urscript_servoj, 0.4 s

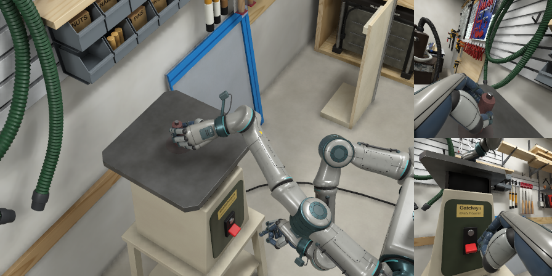R joints 110 -10 46 113 -15 137 -45, 498 53 782, 82 19 -55, 52 -65 56, 0, tips 22 45 80, 18 50 119, 6 36 87, -9 31 78, -20 32 71. L joints 112 -8 84 31 -112 -84 156, 800 3 1131, 84 -22 -49, -33 -93 -15, 27, tips 16 -26 122, 21 -68 123, 4 -67 123, -12 -63 120, -27 -65 108. Torso joints 648. Camera 162 965 2379, 32 -58 -75, -90 -42 -6
servoj([1.9205, -0.1754, 0.8053, 1.9689, -0.2614, 2.3962, -0.7919]) # right
rq_move(255) # right
set_thumb([0.022, 0.045, 0.080]) # right
set_index([0.018, 0.050, 0.119]) # right
set_middle([0.006, 0.036, 0.087]) # right
set_ring([-0.009, 0.031, 0.078]) # right
set_little([-0.020, 0.032, 0.071]) # right
servoj([1.9563, -0.1435, 1.4746, 0.5335, -1.9551, -1.4667, 2.7193]) # left
rq_move(181) # left
set_thumb([0.016, -0.026, 0.122]) # left
set_index([0.021, -0.068, 0.123]) # left
set_middle([0.004, -0.067, 0.123]) # left
set_ring([-0.012, -0.063, 0.120]) # left
set_little([-0.027, -0.065, 0.108]) # left
set_torso([0.648])

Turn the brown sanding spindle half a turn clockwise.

servoj([1.9191, -0.1738, 0.8050, 1.9677, -0.2617, 2.3939, -0.7915]) # right
set_thumb([0.022, 0.046, 0.081]) # right
set_index([0.017, 0.050, 0.119]) # right
set_little([-0.019, 0.032, 0.071]) # right
servoj([1.9691, 0.0339, 1.4755, 0.7742, -1.9553, -1.3404, 2.6489]) # left
rq_move(221) # left
set_thumb([0.018, -0.053, 0.111]) # left
set_index([0.020, -0.048, 0.118]) # left
set_middle([0.004, -0.057, 0.120]) # left
set_ring([-0.012, -0.061, 0.120]) # left
set_little([-0.027, -0.062, 0.108]) # left
